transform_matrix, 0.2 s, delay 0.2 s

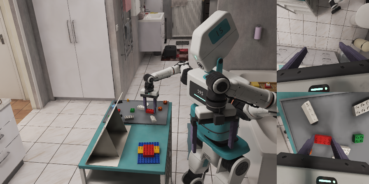R 203 -500 32, 0 0 -100, 65 -76 0, 62. L 420 420 400, 0 0 -100, -94 34 0, 128. Base. Camera 972 1015 1016, -37 -82 -44, -90 43 -6
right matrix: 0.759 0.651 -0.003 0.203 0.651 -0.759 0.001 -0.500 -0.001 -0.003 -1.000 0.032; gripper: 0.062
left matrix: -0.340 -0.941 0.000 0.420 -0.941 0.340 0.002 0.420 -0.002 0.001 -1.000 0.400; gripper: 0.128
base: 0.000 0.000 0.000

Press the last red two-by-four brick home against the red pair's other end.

right matrix: 0.735 0.678 -0.002 0.220 0.678 -0.735 0.000 -0.458 -0.001 -0.001 -1.000 0.061; gripper: 0.052
left matrix: -0.339 -0.941 0.000 0.420 -0.941 0.339 0.002 0.421 -0.002 0.001 -1.000 0.399
